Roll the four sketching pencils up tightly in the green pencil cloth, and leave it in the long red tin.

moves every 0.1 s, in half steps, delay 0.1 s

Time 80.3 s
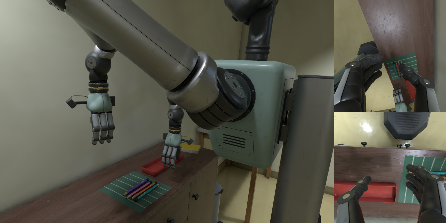C512 R518615496501600500452500412077t500447646i523543647m500542647r477543647e566515540 L453564417500600500438500579036t500528645i523474647m500474647r477474647e462470346

R495506485500512502500t500510500i500489500m500488500r500488500 L524568512500426500500
R494508482500508500500t500510500i500495500m500495500r500495500 L524566512502428500500
R493510478500506500500t500510500i500494500m500495500r500495500 L524566512502428500500e479532530
R491510475t500510500 L524566510500428500500
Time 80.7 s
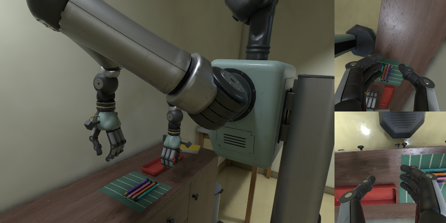C512 R516617492500600500444500417052t500459645i523531647m500529647r477530647e562517539 L459581420500600500404500528036t500528645i523474647m500474647r477474647e455480353

R492510473t500511500r500497500 L524568512500428500500
R492510472t500506499i500495499m500496499r500496499 L524568512502428500500
R490512471t500501500i500499500m500499500r500499500 L524566512502428500500
R490512473t500502500 L522566511500428500500e484544542
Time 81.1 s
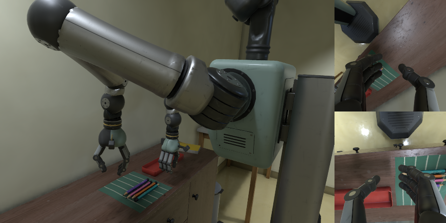C512 R514620486500600500443500418039t500469645i523525647m500525646r477526646e556520536 L464596423500600500403500474036t500528645i523474647m500474647r477474647e450489360

R492512473t500506499i500498500m500498500r500498500e473504484 L524566512500428500500e486542542
R493512476t500517496i500492498m500493498r500492498 L525564514502430500500e489546540
R493512478t500502500i500501500m500501500r500501500 L532560522502440500500
R494514480 L540556530502452500500
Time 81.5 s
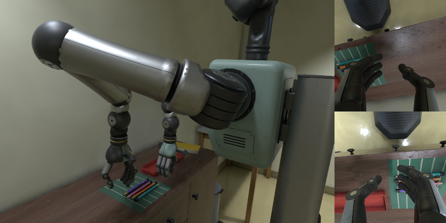C512 R511622482500600500443500418031t500474644i523523646m500523646r477524646e552521533 L468609426500600500425500433036t500528645i523474647m500474647r477474647e448496367

R495516485 L548544540502472500500
R495518487 L558538552500488500500
R496518489500498502500i500501500 L559534555500496500500
R500518492 L556536550e517532578
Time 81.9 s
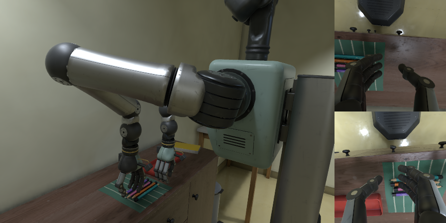C512 R510626478500600500443500418035t500473645i523526647m500526647r477526647e548524530 L478620434500600500443500418036t500528645i523474647m500474647r477474647e448505381

R499518494 L542544540e515536561
R497518493 L525550526e511540542
R497512493 L511534513e507528522
L505514503e502510509
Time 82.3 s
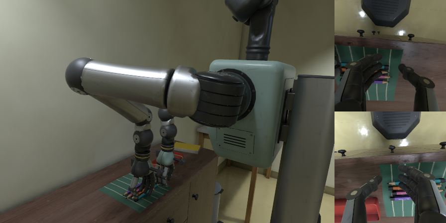C512 R509631477500600500444499417036t500472645i523526647m500526647r477527647e547527529 L487629443500600500444500417036t500528645i523474647m500474647r477474647e451513395

hold
hold
hold
hold
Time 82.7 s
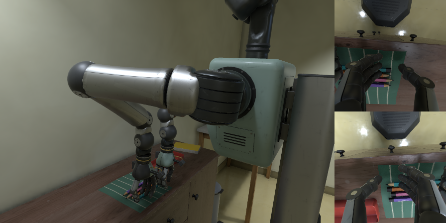C512 R509631476499600500444499417036t500472645i523526647m500526647r477527647e547527529 L487631444500600500444500417036t500528645i523474647m500474647r477474647e452515396

L500498500
R500498498 L498498502
hold
R500498498
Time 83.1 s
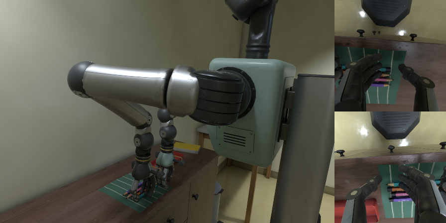C512 R509631476500600500444499417036t500472645i523526647m500526647r477527647e547527529 L487631444500600500444500417036t500528645i523474647m500474647r477474647e452515396

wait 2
R503504495500498500500 L505504495502498500500
R505514487500496500500 L512512484502494500500
R506524485500494500500 L513522480500494500500
R504530491 L507530487
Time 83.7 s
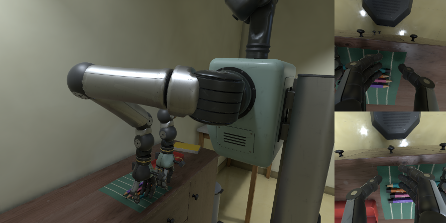C512 R509633475500600500445499416036t500472645i523526647m500526647r477527647e546528528 L488632443500600501446501416036t500528645i523474647m500474647r477474647e451516396

R503526497 L505528495
R502514500500500500500 L502516498
R502510498 L502508498
R502508498m500501500 L500506498
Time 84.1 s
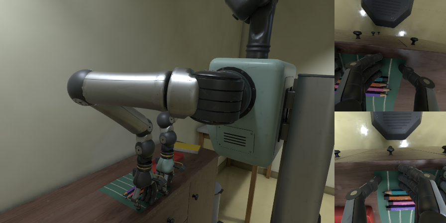C512 R509637474500600500447500415036t500472645i523526647m500526646r477526646e545531527 L489638441500600501447501415036t500528645i523474646m500474646r477474646e451520396

hold
R502506500
Rt500499501
Li500499500r500499500
Rm500501501 Lt500500501m500499501
R500506498t500502500i500497500m500498500r500497500 L502506498500498500500t500497500i500502500m500502500r500502500
R499506496t500505499i500497499 L502506500t500495499
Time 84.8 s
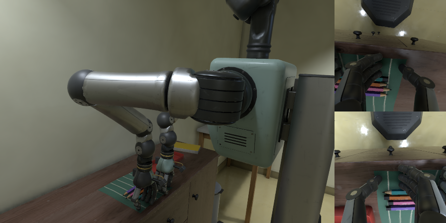C512 R509637474500600500447500415036t500472645i523526647m500526646r477526646e545531527 L489638441500600501447501415036t500528645i523474646m500474646r477474646e451520396

R499506496t500512497i500494499m500495499r500494499 L503504503t500489497i500506499m500506499r500506499
R497504495t500517495i500492498m500492498r500492498 L503504505t500484495i500508498m500508498r500509498
R497504495i500492498r500492498 L503504505t500486496i500508498m500508498r500508498
R499502496t500510497i500493499m500493499r500493499 L502502502t500490497i500507499m500507499r500507499
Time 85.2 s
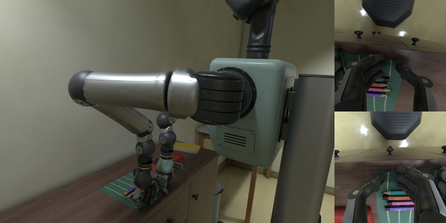C512 R508637473500600500447499415018t500484642i523519645m500520645r477521645e544532526 L489638443500600501447501415019t500517642i523480645m500480645r477480645e452521397

R501502496t500506498i500495499m500494499r500493499 L502502500t500494498i500505499m500506499r500507499
R499504496t500505499i500496499m500494499 L503502503t500495499i500504499m500506499r500506499
R499504496t500504500i500496500m500495500r500494500 L503504503t500496500i500504500m500506500r500505500
R499504496t500503500r500495500 L503504503t500496500m500505500r500504500
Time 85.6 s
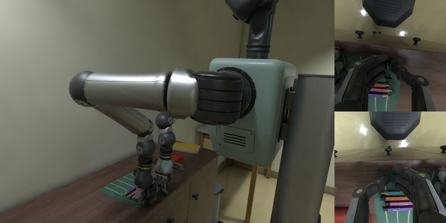C512 R507638472499600499447499415004t500492639i523513644m500514644r477515644e543532525 L490638444500600501447501415006t500509639i523487644m500485644r477486644e452521398

R499504496t500503500i500497500m500497500r500495500 L502504502t500497500i500504500m500505500r500504500
R498504498t500504500i500496500m500497500r500495500 L502504502t500496500i500504500m500505500r500504500
R500506498t500504499i500497500m500497500r500496500 L502504502t500496499
Rt500504499i500497500m500497500r500496500 L500506500i500503500m500505500r500503500
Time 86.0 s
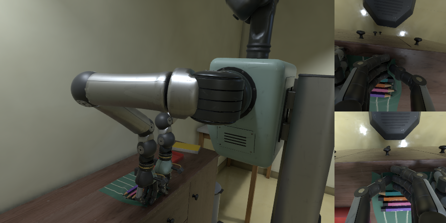C512 R507638471499600499447499415000t500495640i523509644m500510644r477510644e543532524 L490638445500600501447501415000t500506640i523491644m500489644r477491644e453521399

R502500500500500500500t500504499i500497500m500497500 L500500498500500500500t500495498r500503499
Rm500497500r500497500 Li500502499
Rt500505499i500498500m500496500r500497500 Li500502500m500506499r500503500
R502500500t500505498i500498499m500495499r500497499 Lt500494498r500502500
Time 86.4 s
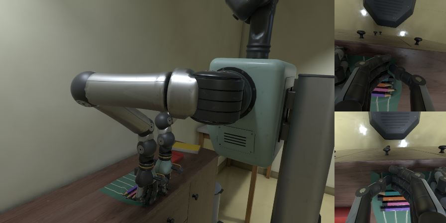C512 R507638471499600499447499415000t500496640i523506644m500509644r477508644e543532525 L490638445501600501447501415000t500506640i523493644m500489645r477493644e452521398

Rt500505498i500498499
Rt500506498i500498500m500494499r500498500 Lt500493498i500502500m500507499r500501500
Rt500492504i500506503m500504502r500506503 Lm500507498r500502500
Rt500495504i500503503m500500502r500503503 Lt500493497m500508498
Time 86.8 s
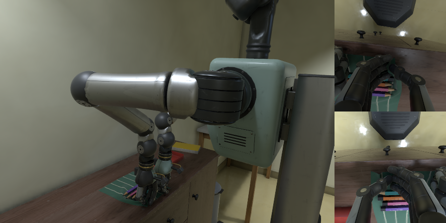C512 R507637471499600499447499415000t500496641i523504644m500509645r477505644e543532525 L490638445500600501447501415000t500506641i523495644m500489646r477495644e452521398

Rt500498503i500500502m500498501r500500502 Lt500492497i500502500
L502502500t500490495i500503499m500510497r500503499
R502502500t500502502i500496501m500497501r500497501 Lt500489495
R502502500t500503501i500496500r500496500 L502500500i500502499m500511497r500503499
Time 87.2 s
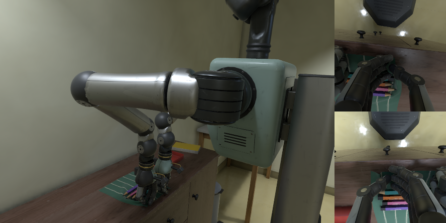C512 R507637471499600499447499415000t500493644i523506646m500508646r477506646e543532525 L490638445500600501447501415000t500505641i523498643m500489646r477498644e452521398

R502500500t500503501i500495500m500495500r500496500
Rt500504500m500494500r500496500 L500500498t500489495i500501500m500512496
Rm500493499 Li500501500
Rm500492499r500498500 Li500501500m500513496r500501500
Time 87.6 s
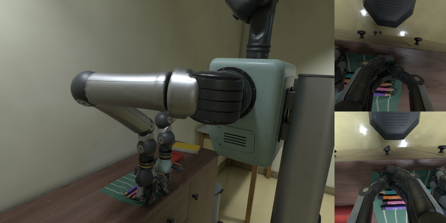C512 R507637471499600499447499415000t500494646i523500647m500507648r477501646e543532525 L490638445500600501447501415000t500504642i523500643m500488647r477500643e452521398

Rt500508496i500497499m500493497r500497499 Li500501500
R502504500t500515492i500493497m500490495r500494497 Lt500489494i500501500r500501500
R502500500t500514493i500495498m500491496r500496498 Li500501500m500514495
R502490500t500500497i500508500m500500497r500508500 Lt500488494r500501500
R502484500t500484500i500517501m500510498r500522502
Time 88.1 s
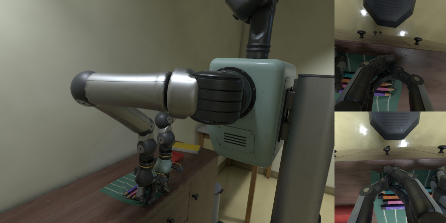C512 R507636471499600499447499415000t500497645i523496645m500509648r477497644e543532525 L490638445500600501447501415000t500504642i523500643m500488647r477500643e452521398

R505484503t500478500i500522501m500511498r500525502 Li500501500
R506490508t500481501i500520501m500512500 Lr500501499
R508496510i500514501 Lm500515495
R508500510r500504500
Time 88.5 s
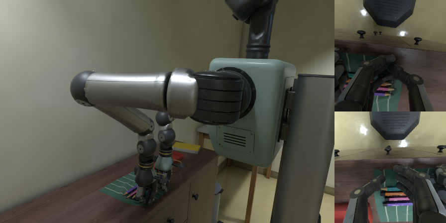C512 R507634472499600499447499415025t500478645i523519646m500521646r477521646e544530526 L490638445500600501447501415000t500504642i523501643m500488647r477501643e452521398

R506504508m500502500
R505508505
R502510500
R502510498
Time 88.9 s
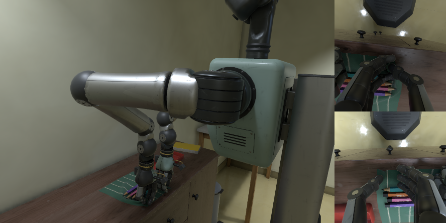C512 R508636474499600499447499415031t500475645i523523646m500523646r477523646e545531527 L490637445500600501447501415000t500504642i523501643m500488647r477502642e452521398

R502506498
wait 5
R502500498
hold
hold
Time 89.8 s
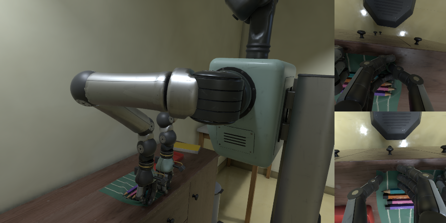C512 R509637474499600499447499415031t500475645i523524646m500523646r477523646e545531527 L490637445500600501447501415000t500504642i523501643m500488647r477502642e452521398

hold
R500500498
R498502498498500500500
R498506498
R500506498
hold
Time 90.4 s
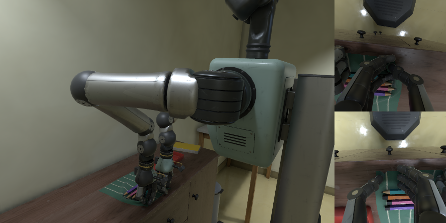C512 R508637474500600499447499415031t500475645i523524646m500523646r477523646e545532527 L490637445500600501447501415000t500504642i523501643m500488647r477502642e452521398

hold
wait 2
R500506498t500502500i500498500m500498500r500498500
R501506496498500502500t500504499
R499506496t500510497i500495499m500495499r500495499
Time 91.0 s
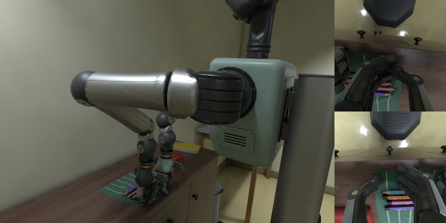C512 R508637473500600499447499415029t500475644i523522646m500522646r477522646e545532527 L490637445500600501447501415000t500504642i523501643m500488647r477502642e452521398

R499504496t500516495i500492498m500492498r500492498
R499504496
R499504496t500510497i500494499m500494499r500494499
R499502496t500507498i500495499m500495499r500495499
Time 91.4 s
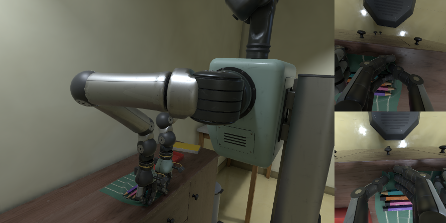C512 R508638472499600498447498415009t500488640i523516645m500516645r477516645e545532526 L490637445501600501447501415000t500504642i523501643m500488647r477502642e452521398

R499504496t500505499i500496499m500495499r500495499
Rt500504500i500496500m500496500r500496500
R500504498t500503500m500496500r500496500
R500504498t500503500i500497500m500496500
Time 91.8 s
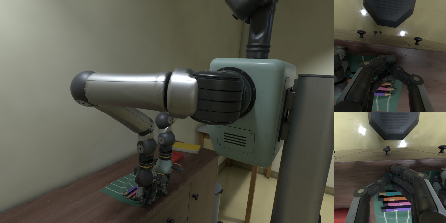C512 R507638472499600498447498415000t500494640i523510644m500511644r477510644e544533526 L490637445500600501447501415000t500504642i523501643m500488647r477502642e452521398

R499504496t500504499i500497499m500496500r500497500
Ri500497500m500496500r500497500
R500506498t500505499m500496500r500497500
Ri500498500
Rt500506498m500495499
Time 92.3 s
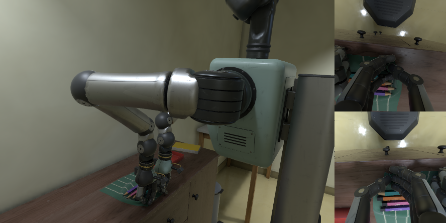C512 R507638471499600498447498415000t500494640i523507644m500510644r477507644e544533525 L490637445500600501447501415000t500504642i523501643m500488647r477502642e452521398

Ri500498500m500494499r500498500
Rt500506498r500498500
hold
R500506498t500509496i500497499m500492498r500497499
R500504498t500510496
R500500498m500491498
Rr500498500
